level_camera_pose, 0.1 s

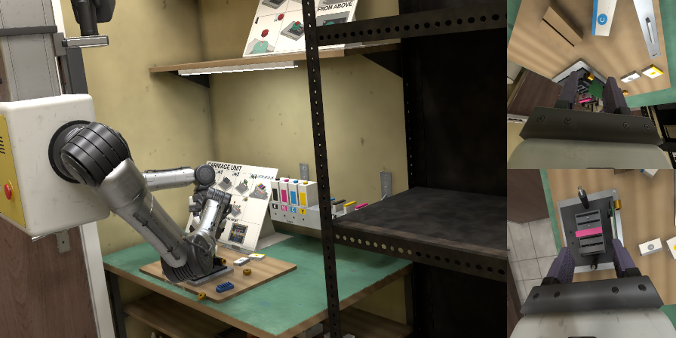R -216 555 1724, -38 82 44, 76 0 65, 62. L -223 560 1911, -5 95 -31, 99 -1 -17, 41. Base. Camera 678, -2 20 98, 99 10 0
R446639681462582544576500565062 L444640728495595469599499483041 B500500500

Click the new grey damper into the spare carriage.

R453634675463581546577499563062 L454642719492596474595499469041
